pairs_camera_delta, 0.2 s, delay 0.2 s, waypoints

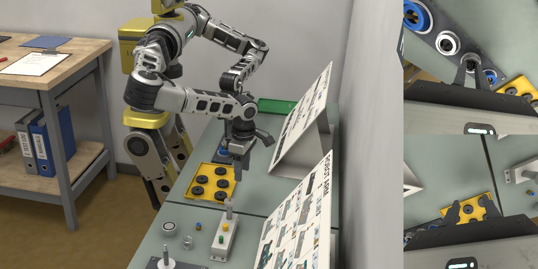R 119 110 1304, 1 87 48, -43 44 -79, 52. L 97 5 1590, 1 88 48, 25 46 -85, 20. Base. Camera 821, -1 -87 -48

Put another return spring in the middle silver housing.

R: position x=+0 y=+0 z=+0 rotation rx=-0.4 ry=+0.8 rz=-0.3 | L: position x=+24 y=-36 z=+11 rotation rx=-0.1 ry=+0.0 rz=+0.0 grip=+4 | base forward=+0 left=+0 turn_left=+0.0
